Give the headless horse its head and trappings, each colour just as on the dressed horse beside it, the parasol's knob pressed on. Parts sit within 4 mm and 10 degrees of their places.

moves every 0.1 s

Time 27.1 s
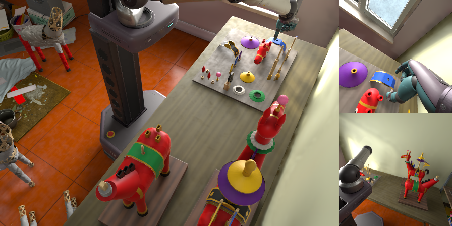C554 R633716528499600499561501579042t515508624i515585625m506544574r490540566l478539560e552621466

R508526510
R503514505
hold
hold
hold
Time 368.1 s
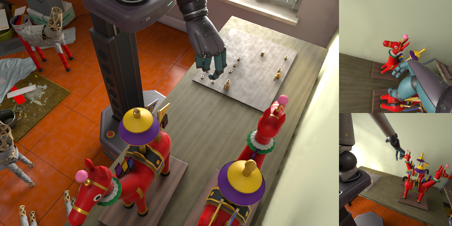C554 R524630385498600497554499416038t514521625i524573626m506573626r490540566l479539560e462525460

R548533546501491499500e535502490
R548533546501491499500e537504488
R548534546501491500500e539507486
R548535546501491500500e541510483
R549535546501491500500e540514478
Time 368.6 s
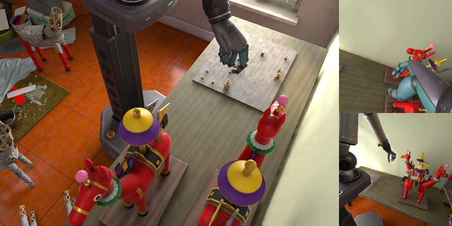C554 R543643403498600498564499423038t514521625i524573626m506573626r490540566l479539560e476526455

R549536546500492499500e541517475
R548536545500492499500e543521472
R548536545500491499500
R548536545500491499500
R548537545501491499500
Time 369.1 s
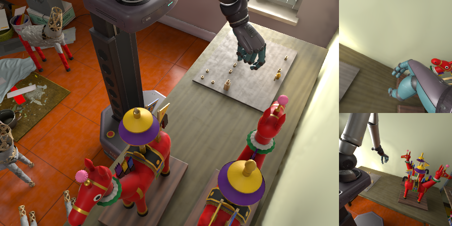C554 R565659423498600498573500432038t514521625i524573626m506573626r490540566l479539560e494535445

R547538545501491499500
R546538545501491499500
R546539544500491499500
R546539544500491499500
R545540543500491499500
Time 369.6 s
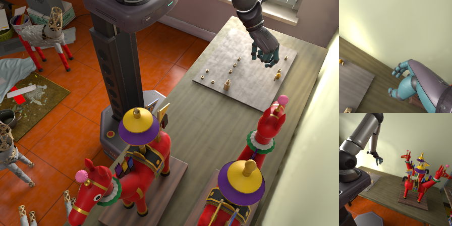C554 R584675440499600499581500442038t514521625i524573626m506573626r490540566l479539560e513550437

R545541543501492500500
R544542543501491500500
R544542542500491500500
R543543542500491499500
R543544541500491499500
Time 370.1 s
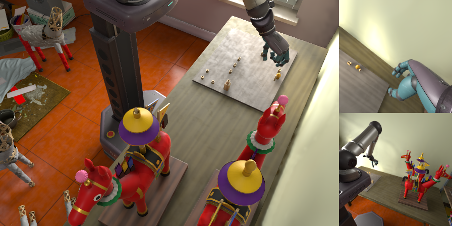C554 R602691457499600499588501452038t514521625i524573626m506573626r490540566l479539560e532568440

R542545540501491499500
R542546539501491499500
R541548538501491499500
R539550537500492499500
R535553534500493499500
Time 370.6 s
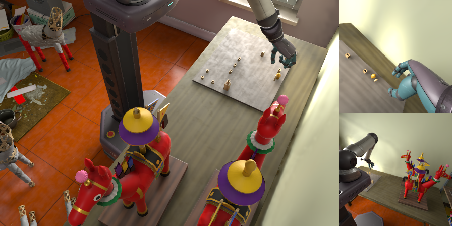C554 R618708471499600500593501462038t514521625i524573626m506573626r490540566l479539560e546590450

R529552528500494499500
R521548520
R513537512
R506522506500499499500
hold
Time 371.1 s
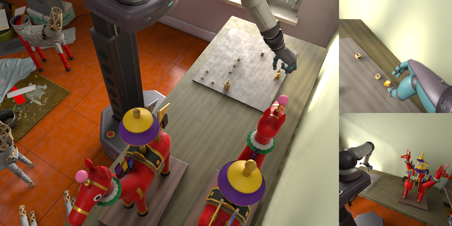C554 R628728481499600500595500468038t514521625i524573626m506573626r490540566l479539560e551609459

hold
hold
R499499500500500500500
hold
hold
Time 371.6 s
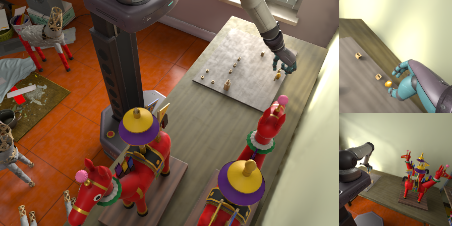C554 R629729481500600500595500469038t514521625i524573626m506573626r490540566l479539560e551609459

hold
hold
hold
R498499499
hold
R498499498
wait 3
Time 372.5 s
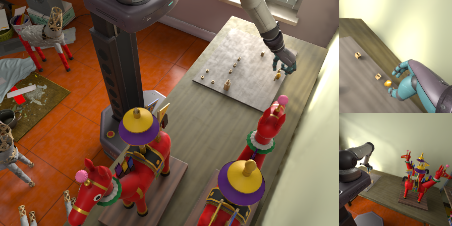C554 R628729480500600500595500469038t514521625i524573626m506573626r490540566l479539560e551609459

R498507500
R498516500500500499500
R498522500
R498521500500499499500
R499514500
